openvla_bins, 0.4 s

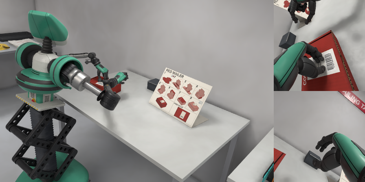R -97 -86 1880, 43 27 86, 39 -92 9, 30, tips 15 24 124, 24 69 125, 6 69 125, -10 40 66, -21 39 60. L -282 -83 1978, -6 91 42, -92 -21 34, 14, tips 16 -32 124, 23 -60 125, 6 -62 126, -10 -40 66, -21 -39 60. Base. Camera 858, 6 -91 -42

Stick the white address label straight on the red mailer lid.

128 128 128 128 128 128 79 128 128 128 128 128 128 128 128 128 128 128 128 128 128 128 117 135 114 128 128 128 33 127 127 128 128 128 128 129 129 127 128 128 128 128 128 128 128 128 128
